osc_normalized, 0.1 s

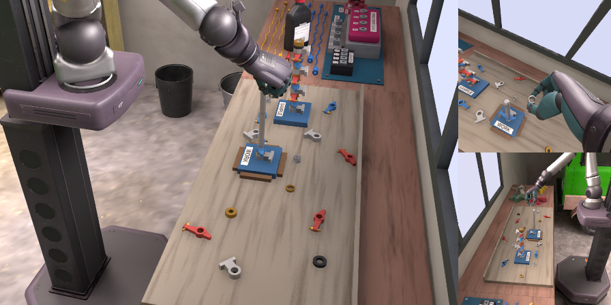R 509 40 282, -4 37 -93, 99 11 0, 8, tips 15 31 124, 16 61 125, 7 45 62, -10 43 56, -22 42 51. Base. Camera 661 -987 864, -20 78 -59, 97 24 0

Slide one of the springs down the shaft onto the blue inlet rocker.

[-0.044, 0.069, 0.023, 0.003, 0.001, 0.062, 1.00, 0.000, 0.000, 0.000, 0.000, 0.000, 0.000, 0.000, 0.000, 0.000, 0.000, 0.000, 0.000, 0.000, 0.000, 0.000, 0.000, 0.000, 0.000]
